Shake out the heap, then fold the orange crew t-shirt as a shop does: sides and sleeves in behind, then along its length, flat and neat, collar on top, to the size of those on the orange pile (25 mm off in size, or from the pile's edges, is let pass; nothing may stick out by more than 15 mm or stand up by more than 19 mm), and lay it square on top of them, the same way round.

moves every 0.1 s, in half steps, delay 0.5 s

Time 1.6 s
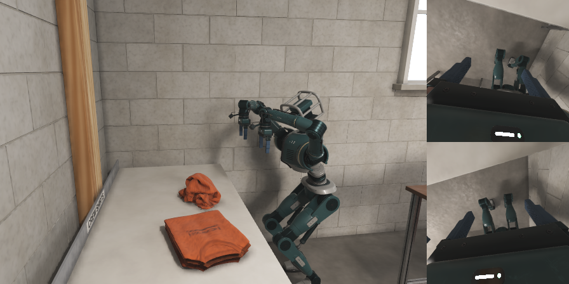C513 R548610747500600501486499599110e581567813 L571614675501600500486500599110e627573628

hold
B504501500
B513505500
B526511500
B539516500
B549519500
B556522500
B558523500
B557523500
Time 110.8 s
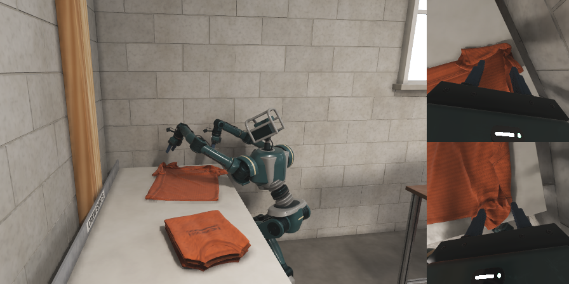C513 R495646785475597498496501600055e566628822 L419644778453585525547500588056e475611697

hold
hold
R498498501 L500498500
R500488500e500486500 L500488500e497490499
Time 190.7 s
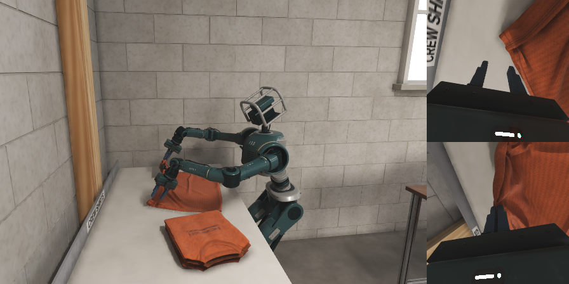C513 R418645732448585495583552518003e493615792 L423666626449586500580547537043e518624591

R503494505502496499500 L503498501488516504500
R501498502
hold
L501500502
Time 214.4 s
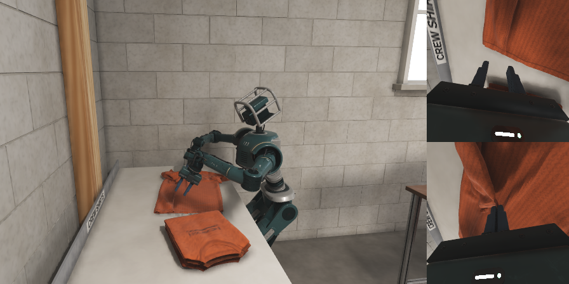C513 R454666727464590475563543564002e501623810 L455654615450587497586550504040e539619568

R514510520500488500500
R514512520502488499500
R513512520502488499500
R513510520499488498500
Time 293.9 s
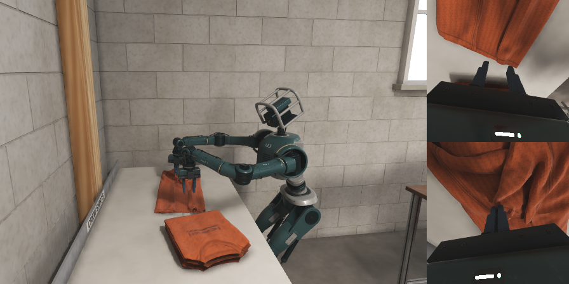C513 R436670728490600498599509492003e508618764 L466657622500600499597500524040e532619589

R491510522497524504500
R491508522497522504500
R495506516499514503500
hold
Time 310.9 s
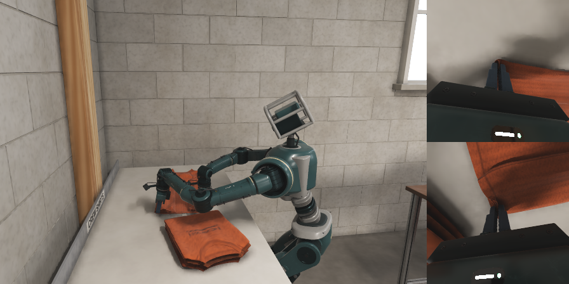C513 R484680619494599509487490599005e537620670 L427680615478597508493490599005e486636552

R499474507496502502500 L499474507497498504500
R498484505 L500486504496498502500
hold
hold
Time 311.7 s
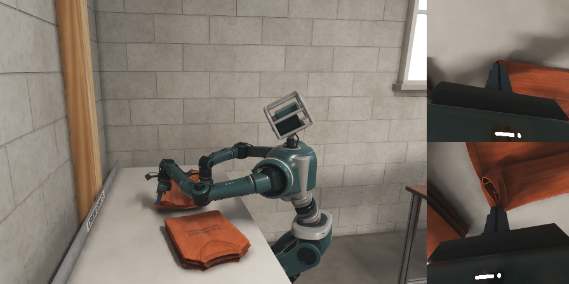C513 R484670622491600504490495599003e537614678 L426671618474596503493495600004e484630556

R498462528493502504500 L502462526494500505500
R501464524495502503500 L501466524493500504500
R499466525495502503500 L499466525494498505500
R500466527493502504500 L501466524494498505500
R500464527493502504500 L501464524494498505500
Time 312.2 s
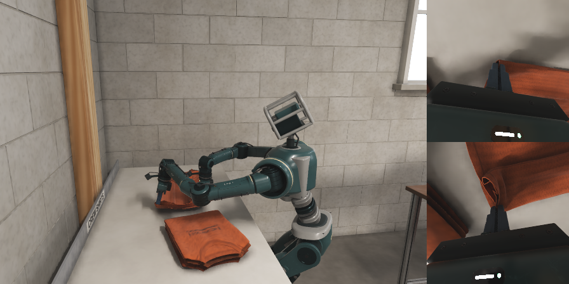C513 R484669623491599503490496599003e538614679 L426670619473596502493496600004e484630557

R500464527494500501500 L499464525492500506500
R499468534494500501500 L501466533493500504500
R499468543493500504500 L500468540493500504500
R501468547493500504500 L500470545493500504500
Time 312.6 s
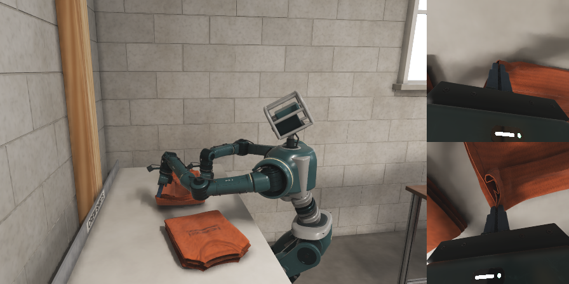C513 R484661628488599499491500600003e540611686 L426662624470595498492500600004e483626563

R500468545494500501500 L500470545493500504500
R499470546494500501500 L500470545495500503500
R499472543495502503500 L499472543495500503500
R500482527 L498482528
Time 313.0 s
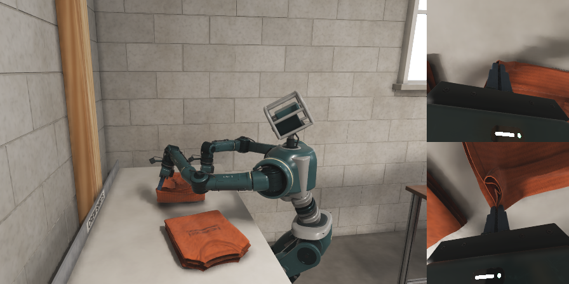C513 R484654634486599494491504600003e542609693 L426654630466594493492504600004e483621571

R500494509498500501500 L500492509
L499500498
hold
hold
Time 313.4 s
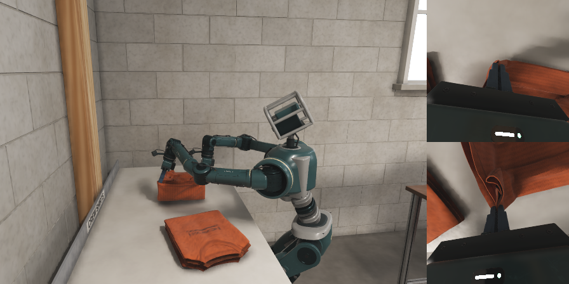C513 R484647644484598490491509599003e546608701 L427648640464593489491509599004e485615584

B500499500
L500500500499500498500 B502497500
B505493500
B508489500
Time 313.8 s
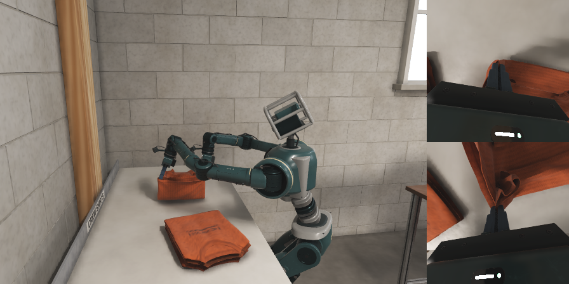C513 R484645648483598488492511599003e548607704 L426645643463592487491510599004e487613589

B510486500
B512482500
B515478500
B517475500
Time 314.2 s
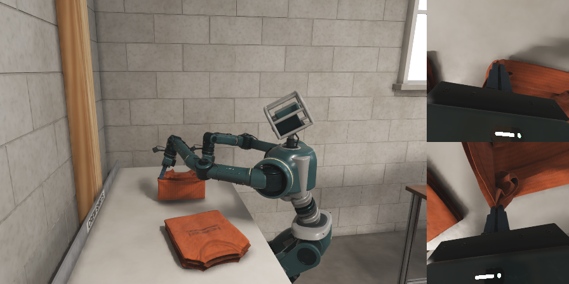C513 R484645648483598488492511599003e548608704 L426645644464592487491510599004e487613589

B519472500
B521470500
B523467500
B524465500
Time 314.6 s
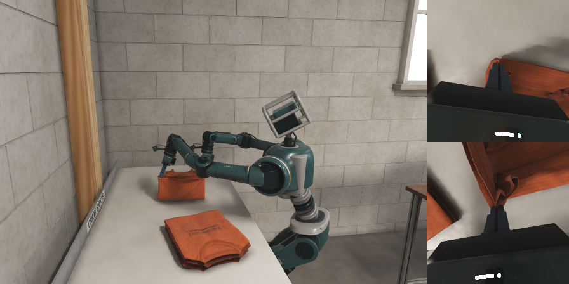C513 R483645656483598488492511599003e547608711 L425645652464592487491510599004e486613597

B526463500
B527462500
B527461500
B527461500
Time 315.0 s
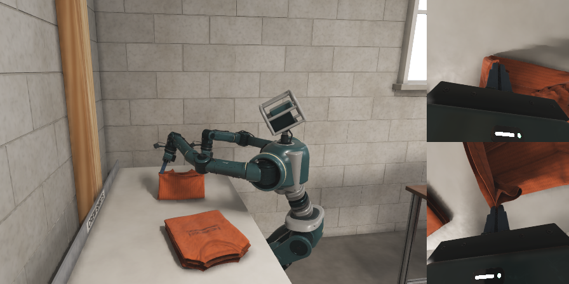C513 R481645671483598488492511599003e545608725 L424645667464592487491510599004e484613611

B527461500
B527461500
B526461499
B526462499
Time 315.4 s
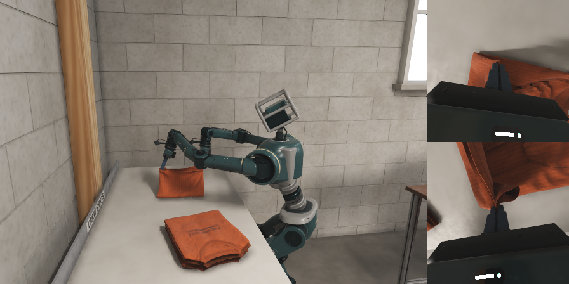C513 R479645690483598488492511599003e543608744 L421645686464592487491510599004e482613629

B525464500
B523467500
B522469500
B520471500
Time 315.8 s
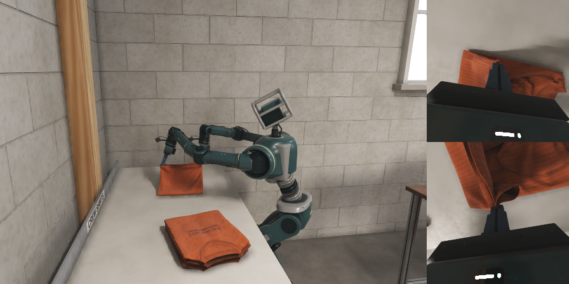C513 R477645711483598488492511599003e541608764 L419645706464592487491510599004e480613650

B518474500
B516477500
B514481500
B511484500
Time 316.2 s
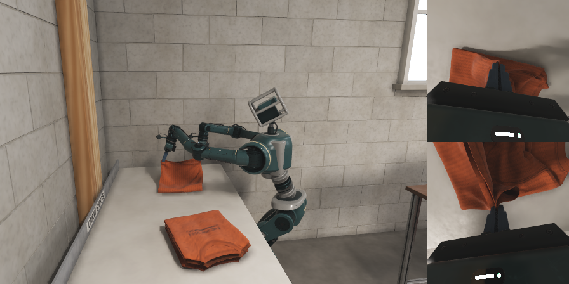C513 R475645729483598488492511599003e539608783 L417645725464592487492511599004e478613668

B508487500
B506491500
B503496500
hold
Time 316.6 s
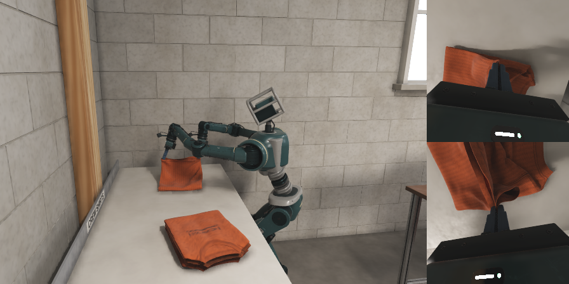C513 R473645742483598488492511599003e537608797 L416645738464592487492510599004e476613682

hold
hold
hold
hold
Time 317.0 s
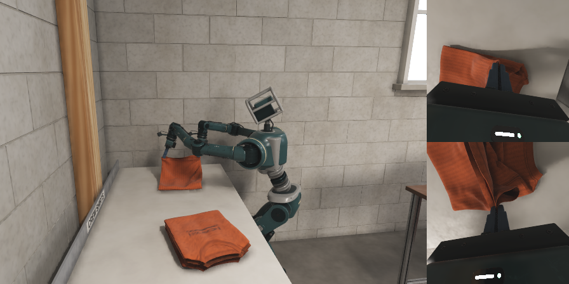C513 R473645748483598488492511599003e537608803 L415645744464592487492511599004e476613689

hold
hold
hold
hold
hold
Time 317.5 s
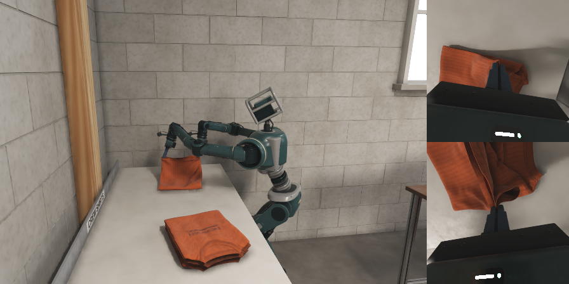C513 R473645748483598488492511599003e537608804 L415645743464592487492510599004e475613689

hold
hold
hold
B501499500
B508496501
B517491501
B519490501
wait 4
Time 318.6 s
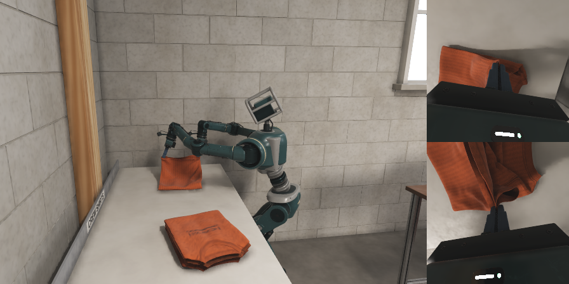C513 R472645749483598488492511599003e536608805 L414645745463592487491510599004e475613690

hold
hold
hold
hold
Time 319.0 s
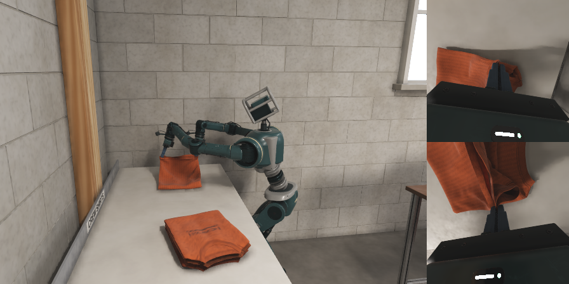C513 R469645753483598488491511599003e532608809 L411645748464592487491510599004e472613695

R499508507 L504508507498500501500
R496516513 L507516514497500504500
R495520516497500499500 L509520518
R495520516 L508518516497502504500
R497518515 L508518516497502504500
